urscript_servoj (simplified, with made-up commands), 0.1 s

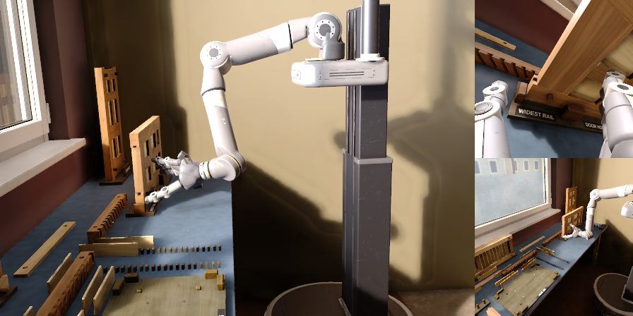R joints 6 97 26 97 48 -116 77, 671 90 113, 95 -23 -22, -11 -88 46, 151, tips 0 -87 178, 30 89 180, 0 87 179, -30 92 177. Torso joints 982. Base. Camera 423 1704 529, -2 -98 -21, -100 3 -4
servoj([0.1022, 1.6909, 0.4490, 1.6879, 0.8419, -2.0289, 1.3485])
rq_move(2)
set_thumb([0.000, -0.087, 0.178])
set_index([0.030, 0.089, 0.180])
set_middle([0.000, 0.087, 0.179])
set_ring([-0.030, 0.092, 0.177])
set_torso([0.982])
set_base([0.000, 0.000, 0.0000])

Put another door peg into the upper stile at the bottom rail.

rq_move(0)
set_thumb([0.000, -0.092, 0.176])
set_index([0.030, 0.093, 0.177])
set_middle([0.000, 0.091, 0.178])
set_ring([-0.030, 0.091, 0.178])
set_base([0.000, 0.000, -0.0001])
